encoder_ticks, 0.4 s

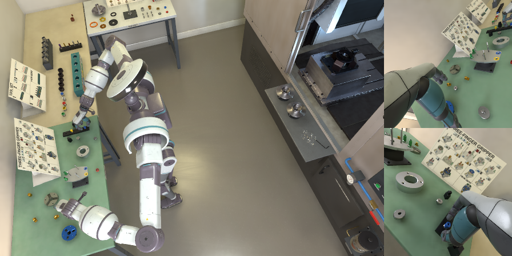R joints 43 82 -72 122 33 -36 51, 477 -371 38, -1 0 -100, 97 26 -1, 19, tips 21 31 153, 23 85 155, 9 55 93. L joints 41 77 -45 122 71 -51 8, 542 328 195, 1 0 -100, -82 57 -1, 119, tips 21 14 152, 30 -130 154, 6 -130 154. Torso joints 568. Base. Camera -76 993 1805, -11 -52 -84, -96 28 -5
2543,2977,1226,3441,2418,1635,2632,19,21,31,153,23,85,155,9,55,93,2520,2923,1537,3436,2851,1473,2140,119,21,14,152,30,-130,154,6,-130,154,568,0,0,2048

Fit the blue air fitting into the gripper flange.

2543,2977,1226,3441,2418,1635,2632,8,21,39,153,23,78,155,8,55,93,2519,2923,1537,3436,2851,1473,2140,119,21,14,152,30,-130,154,6,-130,154,568,0,0,2048
